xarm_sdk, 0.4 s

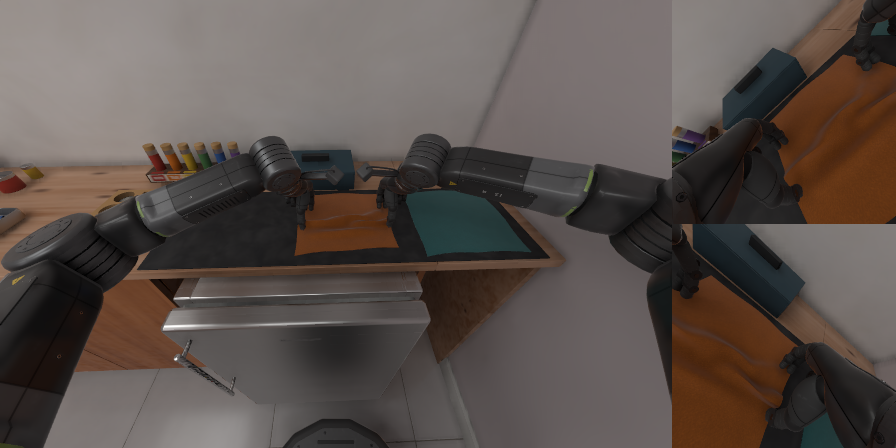R 604 -134 29, -3 0 -100, 100 7 -3, 62, tips 15 8 124, 24 85 126, 6 86 125, -10 40 66, -21 39 60. L 593 79 30, -3 0 -100, -100 8 3, 62, tips 15 -8 124, 24 -85 125, 6 -85 125, -10 -40 66, -22 -39 60. Base. Head 0 36. Camera 147 0 415, 73 0 -68, 0 -100 0
right.set_servo_cartesian([604.4, -134.5, 29.0, -178.1, 0.0, 94.2])
right.set_gripper_position(551)
right.move_thumb(15.1, 8.3, 124.3)
right.move_index(23.9, 85.4, 125.6)
right.move_middle(6.2, 85.7, 125.5)
right.move_ring(-9.8, 40.0, 65.8)
right.move_little(-21.4, 38.7, 59.7)
left.set_servo_cartesian([593.4, 79.4, 30.0, 178.3, 0.0, -94.9])
left.set_gripper_position(551)
left.move_thumb(15.3, -8.1, 124.1)
left.move_index(23.7, -85.3, 125.1)
left.move_middle(6.3, -85.3, 125.1)
left.move_ring(-9.7, -40.0, 66.4)
left.move_little(-21.6, -39.4, 59.8)
base.move(0.0, 0.0, 0.0)
head.move(-0.1, 35.5)

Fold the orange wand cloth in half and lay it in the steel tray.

right.set_servo_cartesian([610.6, -134.8, 30.3, -177.2, -0.1, 94.2])
right.set_gripper_position(555)
right.move_thumb(15.1, 8.1, 124.3)
right.move_index(23.8, 85.6, 125.6)
right.move_middle(6.2, 85.9, 125.5)
right.move_ring(-9.8, 39.9, 65.7)
right.move_little(-21.2, 38.6, 59.8)
left.set_servo_cartesian([597.4, 79.9, 31.1, 177.4, 0.3, -94.9])
left.move_thumb(15.3, -8.0, 124.0)
left.move_index(23.6, -85.5, 125.1)
left.move_middle(6.3, -85.7, 125.1)
left.move_ring(-9.8, -39.9, 66.4)
left.move_little(-21.4, -39.5, 59.9)
base.move(0.0, -0.1, 0.0)
head.move(0.0, 35.5)
